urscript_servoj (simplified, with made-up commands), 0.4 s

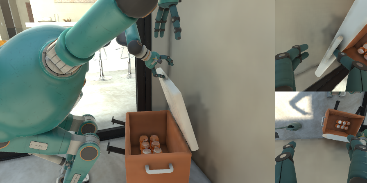R joints 166 86 -84 100 -58 115 145, 475 -265 910, 0 0 -100, 0 100 0, 126, tips 0 -75 146, 12 74 147, -12 74 147. L joints 153 40 -106 115 -125 88 -57, 611 11 706, 80 15 -59, -58 -9 -81, 64, tips 0 40 145, 12 -40 147, -12 -40 147. Torso joints 150. Camera 185 -856 940, 26 90 -35, 96 -29 -3
right: servoj([2.8980, 1.5034, -1.4615, 1.7470, -1.0145, 2.0102, 2.5344])
right: rq_move(0)
right: set_thumb([0.000, -0.075, 0.146])
right: set_index([0.012, 0.074, 0.147])
right: set_middle([-0.012, 0.074, 0.147])
left: servoj([2.6744, 0.6966, -1.8522, 2.0072, -2.1864, 1.5418, -1.0025])
left: rq_move(126)
left: set_thumb([0.000, 0.040, 0.145])
left: set_index([0.012, -0.040, 0.147])
left: set_middle([-0.012, -0.040, 0.147])
set_torso([0.150])

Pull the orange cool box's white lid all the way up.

left: servoj([2.6265, 0.6700, -1.8237, 1.6783, -2.2166, 1.3492, -1.2747])
left: rq_move(128)
left: set_thumb([0.000, 0.039, 0.145])
left: set_index([0.012, -0.041, 0.147])
left: set_middle([-0.012, -0.041, 0.147])
